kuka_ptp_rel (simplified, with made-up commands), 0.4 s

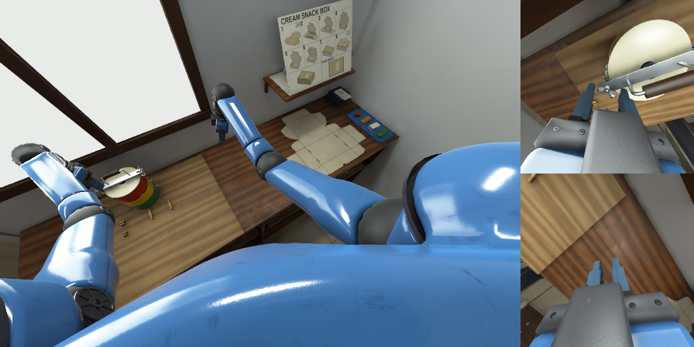R joints -18 48 61 10 -101 -58, 669 15 278, 6 20 -98, 98 -20 1, 20. L joints 36 47 55 0 -102 -53, 571 577 236, 0 0 -100, -29 -96 0, 45. Torso joints 784. Base. Camera 95 -17 893, 48 -13 -87, -25 -97 0

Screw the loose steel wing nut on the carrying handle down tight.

L: PTP_REL {A1 -0.03, A2 0.12, A3 -0.39, A4 -0.25, A5 0.17, A6 47.61}
